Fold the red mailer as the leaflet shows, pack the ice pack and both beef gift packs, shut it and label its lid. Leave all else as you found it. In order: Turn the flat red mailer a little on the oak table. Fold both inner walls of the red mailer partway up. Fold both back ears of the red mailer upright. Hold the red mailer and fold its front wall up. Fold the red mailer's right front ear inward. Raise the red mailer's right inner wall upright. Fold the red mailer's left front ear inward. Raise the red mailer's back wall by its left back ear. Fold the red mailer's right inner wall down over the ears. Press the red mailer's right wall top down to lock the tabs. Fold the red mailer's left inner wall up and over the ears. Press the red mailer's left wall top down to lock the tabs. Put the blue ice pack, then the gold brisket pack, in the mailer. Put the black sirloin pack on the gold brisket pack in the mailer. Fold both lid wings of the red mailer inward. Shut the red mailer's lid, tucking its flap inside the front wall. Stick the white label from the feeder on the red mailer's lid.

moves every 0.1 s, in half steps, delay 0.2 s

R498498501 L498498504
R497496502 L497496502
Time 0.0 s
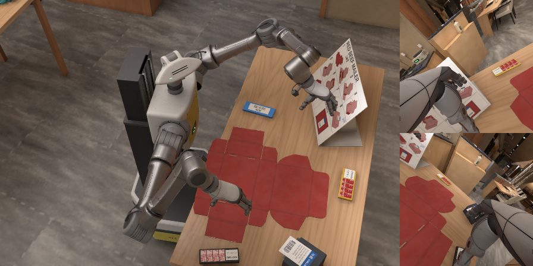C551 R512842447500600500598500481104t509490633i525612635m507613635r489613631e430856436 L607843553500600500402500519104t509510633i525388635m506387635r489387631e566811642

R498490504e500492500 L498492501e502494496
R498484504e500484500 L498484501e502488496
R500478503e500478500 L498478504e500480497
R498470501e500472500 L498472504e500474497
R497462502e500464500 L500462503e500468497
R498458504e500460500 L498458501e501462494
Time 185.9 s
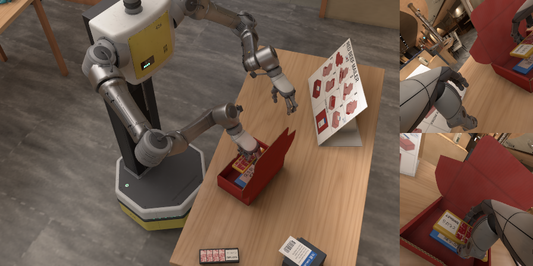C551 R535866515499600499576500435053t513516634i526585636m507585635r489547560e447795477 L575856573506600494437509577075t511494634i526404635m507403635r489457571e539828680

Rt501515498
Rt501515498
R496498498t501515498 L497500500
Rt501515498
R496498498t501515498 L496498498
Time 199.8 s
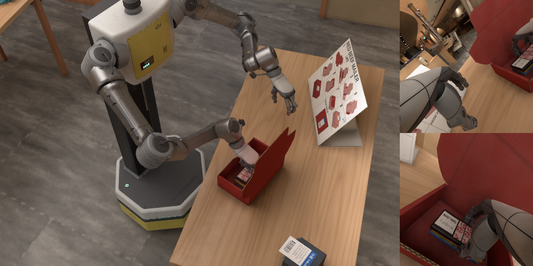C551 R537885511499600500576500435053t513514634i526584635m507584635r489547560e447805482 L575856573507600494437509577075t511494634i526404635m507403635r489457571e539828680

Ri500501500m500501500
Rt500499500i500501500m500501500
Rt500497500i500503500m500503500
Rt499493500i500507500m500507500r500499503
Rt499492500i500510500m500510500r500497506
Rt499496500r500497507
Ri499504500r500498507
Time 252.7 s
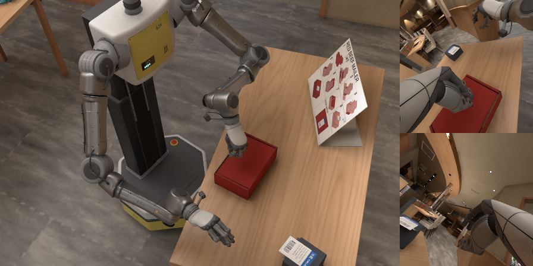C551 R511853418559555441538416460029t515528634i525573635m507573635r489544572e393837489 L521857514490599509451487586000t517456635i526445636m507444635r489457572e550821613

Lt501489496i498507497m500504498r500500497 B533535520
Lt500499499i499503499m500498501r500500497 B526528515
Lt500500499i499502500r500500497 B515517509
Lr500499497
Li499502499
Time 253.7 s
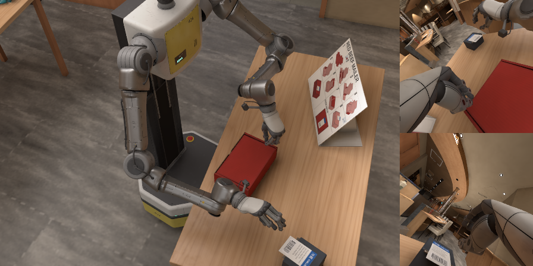C551 R553854430563555445541417463029t515528634i525573635m507573635r489544572e429837491 L556858527489599507445488582000t518455634i526445635m506446634r489455564e576822628

hold
hold
hold
R501542504 Lt500497499i499503499
R502582503 Lt500497499
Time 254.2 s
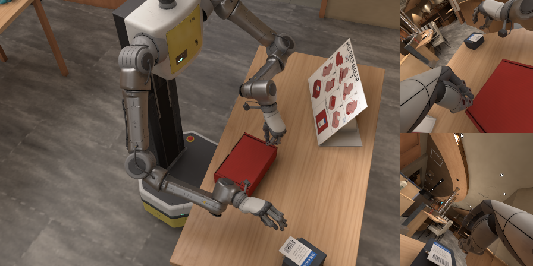C551 R554854430563555445541417463029t515528634i525573635m507573635r489544572e430837491 L556858527489599507445488582000t518455634i526444636m506446634r489455565e577822628

R508584494501500502500 Lt500497499
R517564486t500501500m500498500
R525546480t501504500i500496500m500495500
R530532476m500495500
R526520481m500496500
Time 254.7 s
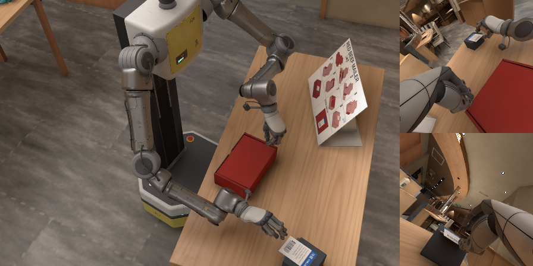C551 R556871428563556445541417463029t515528634i525573635m507573635r489544572e437836490 L556858527489599507445488582000t518455634i526445636m506446634r489455565e577821628

R518512487500500503500t500503501i500496501
R508504494t500500501i500499501
Rt500503499i500498499m500497499r500500499
Rt500501500i500499500m500499500r500500499 Lt500498499
Rt500502500i500497500m500499500r499500500
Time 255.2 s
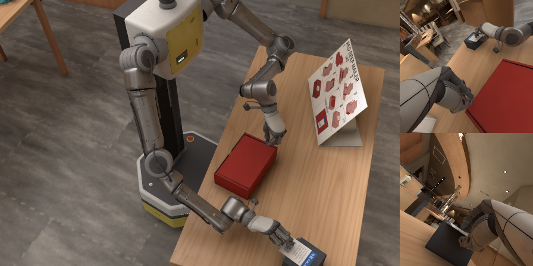C551 R562877423562556445542417463018t516533635i525568636m507567635r489544572e448833488 L557858527489599507445487582000t518455634i526445636m506446634r489455565e577821628

Rt500503500i500496500m500496500r500500501
Rt501505500i500494500
Ri500495500m500495500
Rt501504500i500495500m500496500
Rt501504500i500494500m500496500
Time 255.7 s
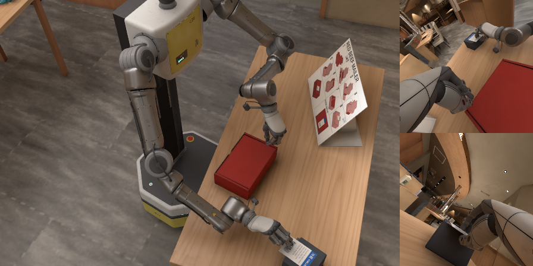C551 R562877423562556445542417463010t516537634i526563636m507563635r489544572e448833489 L556858527489599507445487582000t518455633i526445636m506446634r489455565e577822628

Rt501504500i500494500m500495500
Rt500502499i499498499m500499499r500500499
Rt501508497i499497498m499497498r500500498
Rt501513495i498494497m499495497r500500497
Rt501513496i498493497m499494497r500500497
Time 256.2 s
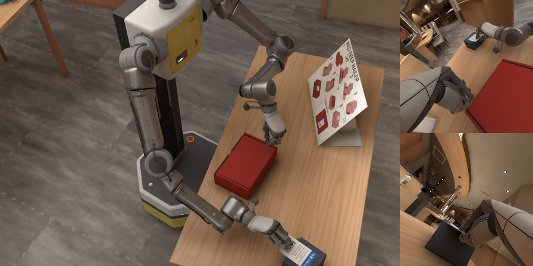C551 R562877423562556445542417463002t517540635i526558637m507559636r489544572e448833489 L556858527489599507445488582000t518455633i526445636m506446634r489455565e577821628

Rt501511497i498492497m500493497r500500497
Rt500509497r500500497
Rt500509497r500500497
Rt500509496m499493496r500500497
Rt500509497r500501497
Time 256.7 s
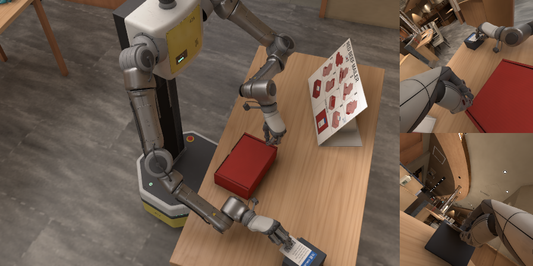C551 R562876423562556445542417463000t517544633i525559636m507559635r489544567e448833488 L556858527489599507445488582000t518455633i526445635m506446634r489455565e577821628

Rt500509497r500501497
R498498504t500509497r500501497
R498488504t500509497r500501498 L502502503
R498474504t499509497r500501499 L505506504
R498464504t499510497m500494498r500502499 L503504505
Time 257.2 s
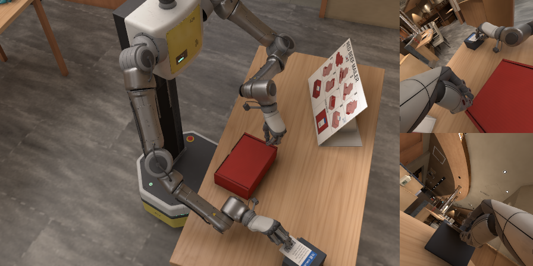C551 R562876423562556445542417463000t517543633i525558636m507559635r489545562e448833488 L556858527489599507445487582000t518455633i526445636m506446634r489455565e577822628

R498456504t499510496i499493497
R498444504t499509497
R498434504t499510496
R498430504t499510496
R499430506t499510496
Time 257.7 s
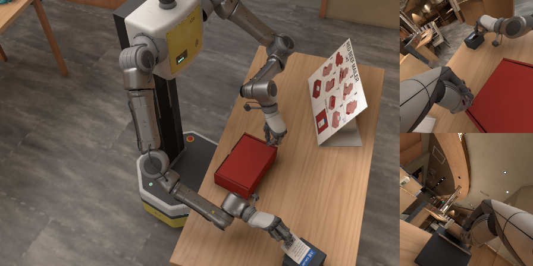C551 R562867423562556445542417463000t518544633i525556635m507556634r489547560e443833488 L557859527489599507445488582000t518455633i526445635m506446634r489455565e577822628

R494438519t499510497
R488448538499498498500t499510497
R478468562500498500500t499510496
R472484584500496500500t499510496
R467494598500496500500t498510496e452528532
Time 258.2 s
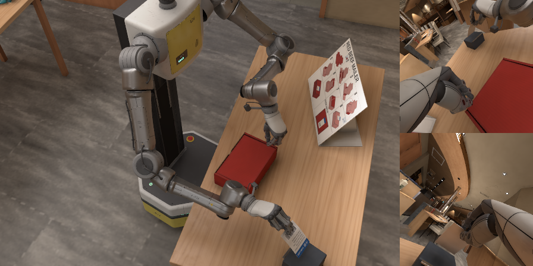C551 R561851427562557446543418463000t517544633i526556635m507556634r489547560e436836490 L557859527488599507445487582000t518455633i526445635m506446634r489455565e577822628

R464496602500496500500t498510496i498495498e452522529
R466498603501496502500t498510496m499496498e452520529
R464498604501496502500t498510496e457518529 L500500503
R464498604t498510497e459518532
R464498604501496502500t498510497
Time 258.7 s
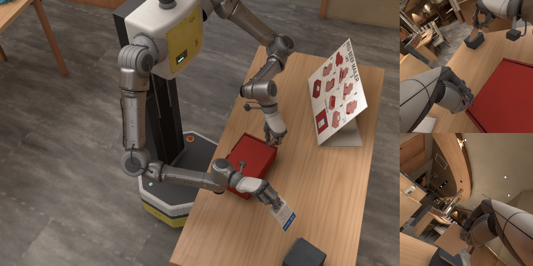C551 R552849452564558449545419464000t518544633i525556635m507556634r489547560e422843499 L557859527488599507445487582000t518455633i526445635m506446634r489455565e577822628

R466498603501496502500t498510497
R464498604501496502500t498510496i499494498e467516536
R465498606501496502500t497510496e468514535
R464498604501496502500t497510496
R464498604501496502500t497510496
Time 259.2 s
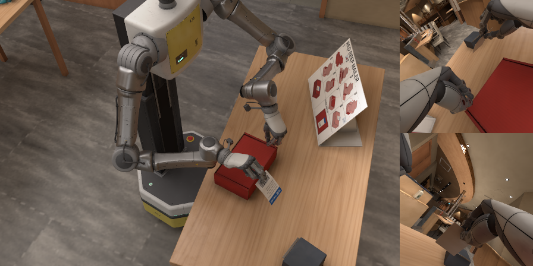C551 R542848479564560452548420464000t518544633i525557635m506556634r489547560e411848509 L557859527488599507445487582000t518455633i526445635m506446634r489455565e577822628

R464498604501494502500t497510496e474516546
R465498606t497510496e475514545
R467498598501496502500t497510496
R480498561t496510497
R495500523t496510497
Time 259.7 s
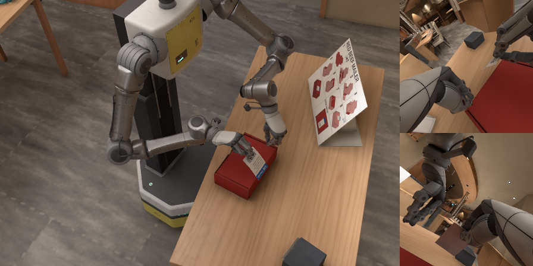C551 R533848507565561455550421465000t517544633i525556635m506556634r489547560e403852521 L557859527488599507445487582000t518455633i526445636m506446634r489455565e577822628

Rt496510497
Rt496510496
R498502501t496510496
R494520502499504498500t496510496
R493538500499508498500t496510496
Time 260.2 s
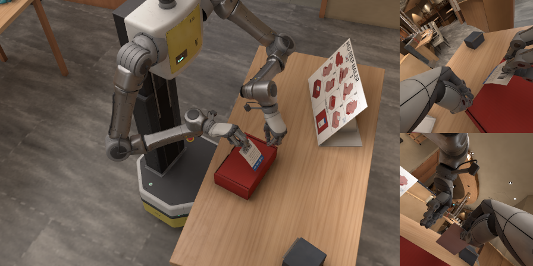C551 R530848514565562456551421465000t517544634i525556635m506556634r489547560e401854526 L557859527488599507445487582000t518455633i526445635m506446634r489455565e577822628

R492540503500508500500t495510496
R490532507t495510496
R484526512t495510496
R477526516t495510496 L496500498
R477530516t495510497e481494501 L476510480
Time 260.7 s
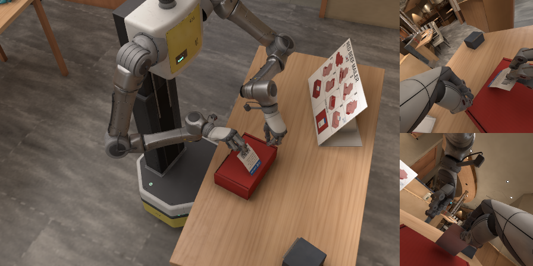C551 R529856515563561453549421463000t517544633i525556635m506556634r489547560e399855530 L557859527488599507445488582000t518455633i526445635m506446634r489455565e577822628

R480530517t495510497 L458522461
R482534513t495510497 L448528451
R484536512t494510496 L448526451
R488534511t494510496 L451526456
R490532510t496508497i499495498m500497499 L456528463
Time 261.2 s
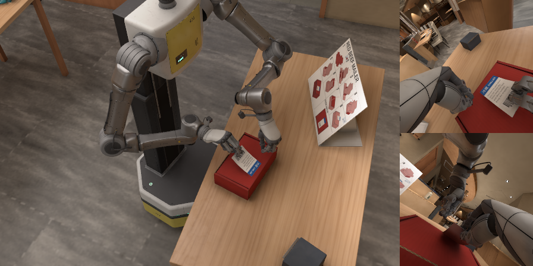C551 R523865518563561453549421463000t517544634i525556635m506556634r489547560e394853532 L550864520488599508445487582000t518455633i526445635m506446634r489455565e571824620

R495518506t498503499i500498499m500499499 L463528470e473506465
R501502502t500499500i500501500m500501500 L471528477
R503496500 L485526486
R503494500t500499500i500501500m500501500 L493526497
R503492500t500499500i500501500m500501500 L500524503
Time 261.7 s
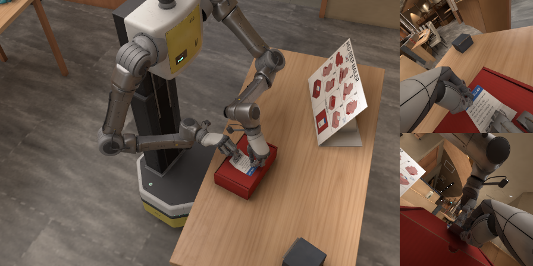C551 R521871520563561453549421463000t517543634i525557635m506557634r489547560e393853533 L539871509489599508445487582000t518455633i526445635m506446634r489455565e563827610

Rt499497500i500503500m500503500 L499530506t500497500
R496496505t499492500i500508500m500507500r500499503 L500530507t501496499
R492498506t498491500m500507500r500497506 Lt501495499i501498501
R492500506t499492501m500505501r500497507 Lt502489496i500501500m500501500
R490500507t499497500r500498507 Lt505476490i498506497m500507497
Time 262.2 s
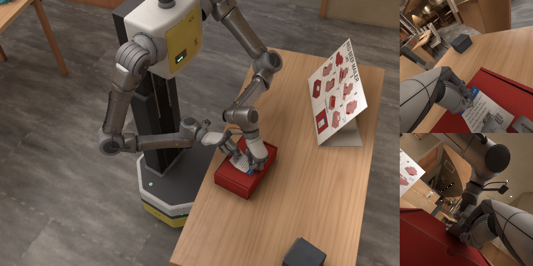C551 R521870520563561453549421463006t517539634i525561635m506561634r489547561e393853533 L539874508489599506445489583000t517458635i525449634m506447633r489455565e561828609

R493498505t500501500 Lt505463482i496513494m499512493r500500498
R495498503t500503500r500500503 Lt505464482r500499497
R498498504 Lt505465482
R498498504 Lt504465482i496513493r500499498
R497498502 Lt504465482r500499498
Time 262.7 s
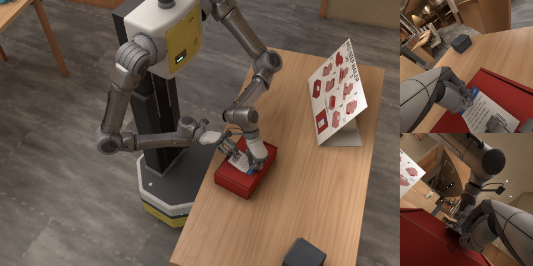C551 R519870521563562453549421463016t516534634i525566635m506566635r489543570e391852533 L538874508489599506445489583000t517456634i524449634m506452632r489455563e561828609

R495500503m500501500 Lt504465482
R495500503 Lt504466482i494511495
R495500503 Lt504467482
R495500503 Lt504467482
R495498503 Lt504467482
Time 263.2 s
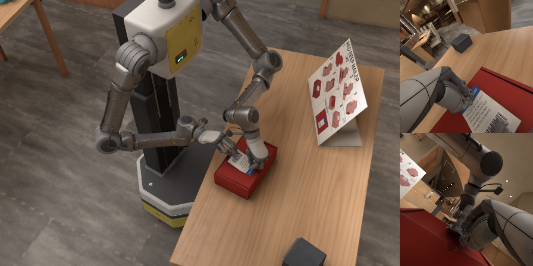C551 R518870522563561453549421463015t516535634i525566635m506566635r489544571e390852534 L539874508488599506445489582000t518454634i527451633m506452631r489454561e561828610

R495498503 Lt504467482
R494500502 Lt504467482
R489498505 Lt504467482
R487498509 Lt504467482
R492498506 Lt504467482
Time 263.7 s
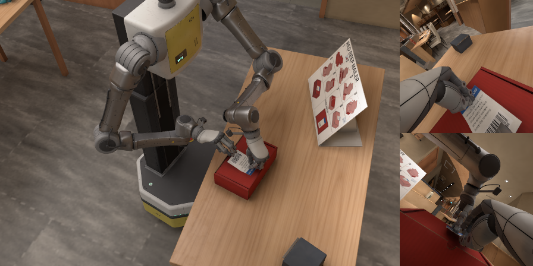C551 R517870523563562453549421463015t516535634i525566635m506567635r489544571e389852534 L539874508488599506445489583000t518454633i527451634m506452631r489454561e561828610

Lt502477490i495505497m500503498
Lt502476490r500500501
Lt504466482i494511494m499508495
Lt504466483m498508496r499500500
Lt504466482r500500499
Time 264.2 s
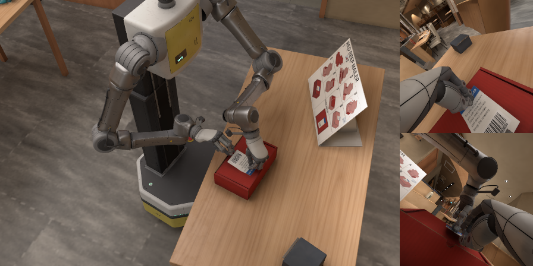C551 R515870524563562453549421463015t516535634i525566635m506567635r489544571e387851535 L538874508488599505445489583000t518455634i525449634m507452631r489454561e561828610

Lt504468484i494510495m499507496
R502500499 Lt503476489i495506497m499503498
Lt503476489r500500501
L500528507t503472487i495509496m499505497
R501500502 L503528508504498499500t504469484i495511495m499506496
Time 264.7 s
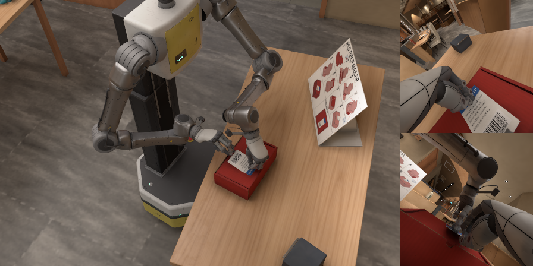C551 R515870524563561453549421463015t516535634i525566635m506567635r489544571e387851535 L538874508488599506445488583000t518453634i527450634m506453631r489454560e561828610

Lt504469484
R489494508 L503518508t503471486i496510495m500505497
R469480522e471484504 L507502510t503471486i498512494m499504497
R452470529 L496490515t504466482i496515493m500506496
R444464525 L475482523t504468483i494515493r500500499
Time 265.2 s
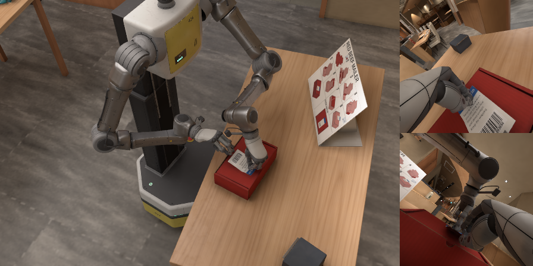C551 R514869524563561453549421463015t516535634i525566635m506567635r489544571e386851535 L538874508488599506445488582000t518454634i524448635m505454630r489454561e561828609

R439458504 L462482530t503475485i491515493m500503498
R437454477 L463496527t501483491i493515493m500499501
R439452455 L474512519t500488494i494515494m500496503r500500499
R439450445 L489522508t501496497i494508497m501494503r500499498e498506504
R454460459 L498520504t500503500i496505499m501492504r500499498
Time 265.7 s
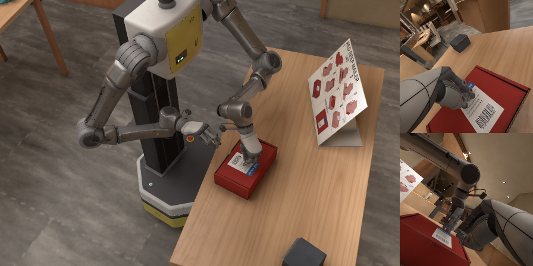C551 R499859526563562453550421463015t516535634i525566635m506567635r489544571e372841534 L532872513488599507444488582000t520442630i530445635m505458628r489454561e560830611

R478480484 Lt499507501i497503500m501491505r500499498
L499502508t499508501i498500500r500500501
L493486510t499507501i499500500m501493504r500501503
L478480518r500502505
L461488528t499505501i500499500r500502504
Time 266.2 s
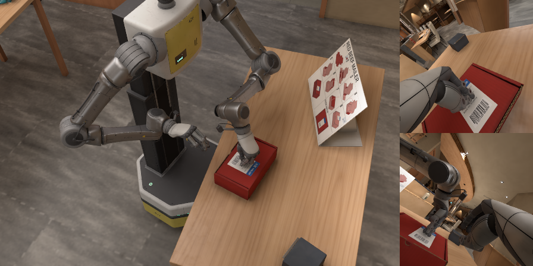C551 R489851518563562453550421463015t516535634i525566635m506567635r489544571e362829526 L530874514488599507444488582000t519449631i528444636m506452631r489453559e560831612

L461508528t499506501m500494503r500501503
R498498504 L477522516
L495522506i501499500
Lt499505501i501498501
L500496503t499504500
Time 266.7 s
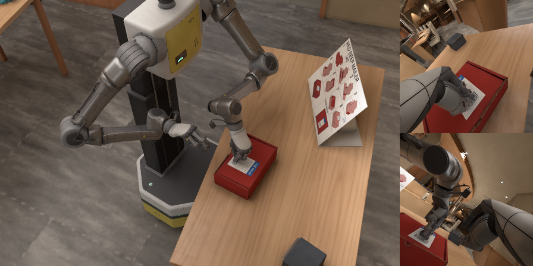C551 R489851518563562453549421463015t516535634i525566635m506567635r489544571e362829527 L523874519488599507444487582000t519451630i528445636m506451632r489455564e557834614

L500478503i501496501m500496502r500500501
L503458505e514482492
L510446515t501496498i499503499m500502499r500501501e522478497
L523444525t498512502i499499500m501499501r500502506e529480509
L535444539t498509503i499499500
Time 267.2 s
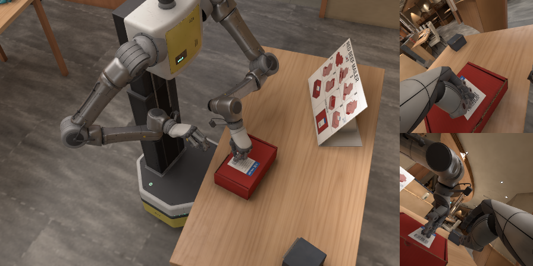C551 R490851517563562453549421463015t516535634i525566635m506567635r489544571e362829527 L523870519488599507444487582000t518456630i529443636m506446634r489455565e559833613

L544440547i499499501
L549438551
L539452541i499501500
L520478520t500499501i499501500
L503494505
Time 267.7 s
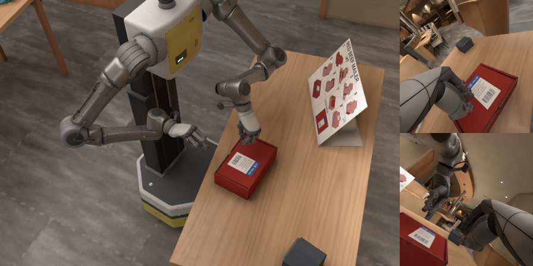C551 R490851517563562453549421463015t516535634i525566635m506567635r489544571e362829527 L533854529488599507444488582004t516464633i527443636m507446635r489457571e568828620

Lt500498501i500501499
Lt500497500i500501499
Lt501496500i499501499
L501498504t501496501
R498498504 L501498504t501496501
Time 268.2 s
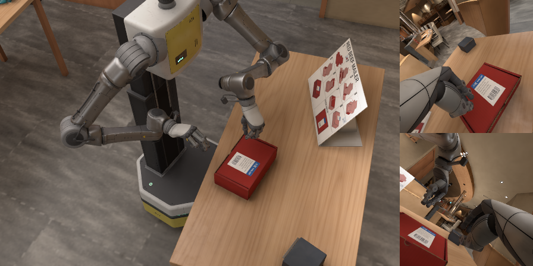C551 R490851517563562453549421463015t516535634i525566635m506567635r489544571e362829526 L535852531488599508444487582001t516462634i526445635m507446635r489457571e570827622

R496498505 L501500504t501496500
Lt501494498i500502499m500502499
L500498503t502481492i498509496m499509495r500499498
Lt504469485i496515493m498514491r500500497
Rt500498500i500503500m500502500 L501498504t503474487i496513494m498511493
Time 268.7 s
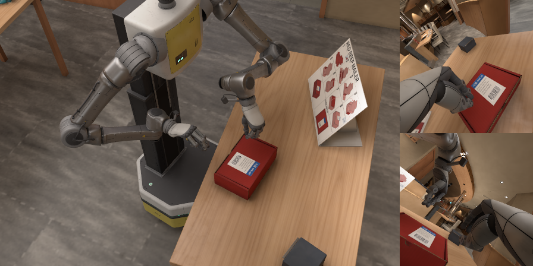C551 R489851518563562453549421463015t516535634i525566635m506567635r489544571e362829527 L536852532488599508444487582000t517457634i525445635m507446635r489457571e570827622

R494496499t499494500i500506500m500505500 L500494524t500487494i498503498m500500498r500500499
R490494497t499491500i500509500m500508500 L501490543t498514501i501485502m500482503r500500502
R490494497t498490500i500510500m500510500 L500490552t495528501i502471501m499469503r500500503e516500536
R489494495t498490500i500511500m500511500 L500490554t495530502i501473501m499471503
R489494495t498489500i500511500m500511500 L501490553t497521500i499483499m498482500
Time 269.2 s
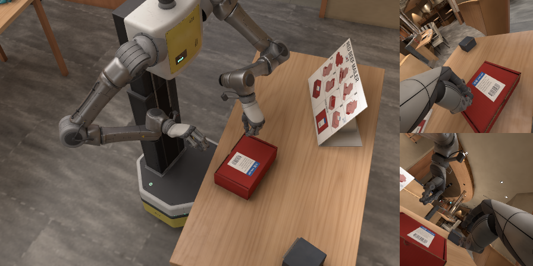C551 R488851517563562453549421463026t515529634i525572635m506572635r489544571e361827526 L536851536488599507444487582000t518453632i526442635m508445633r489457569e571828625

R489494495t498489500i500511500m500511500 L500490552
R489494495t499491500i500509500m500509500 L500490552t500503500
R489494495 L500490552m501500500
R489494495 L500488552
R489494495 L501490553
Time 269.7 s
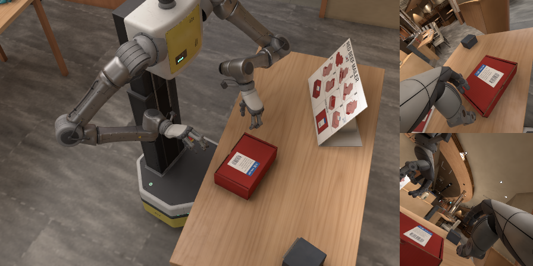C551 R486849515563562453549421463060t512513634i525589635m506589635r489544571e359824524 L536848550488599507444488582055t513485634i526414636m506414636r489457571e574829636

L500490552e498508538
L501490546e456552534
L502494530e447556518
Le473526504
hold
